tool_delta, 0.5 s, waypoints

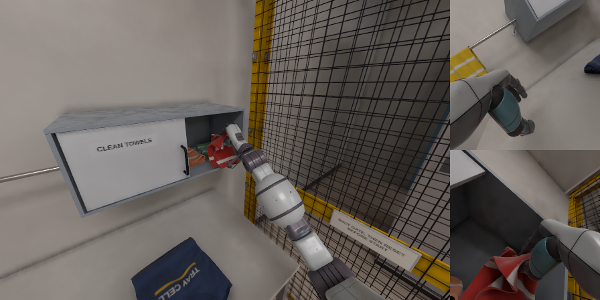R -12 235 798, -45 25 85, -12 -97 22, 4, tips 20 38 152, 31 62 155, 4 62 155. L -577 624 87, -19 88 43, 35 47 -81, 60, tips 21 -18 153, 30 -99 154, 6 -98 155. Base. Head -18 22. Camera 798, 0 37 93, 100 0 0

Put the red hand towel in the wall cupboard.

R521518673536495498496t504531489i498476489m502487493 L500500500500500500501t500501500i500500500m500499500 B500500500
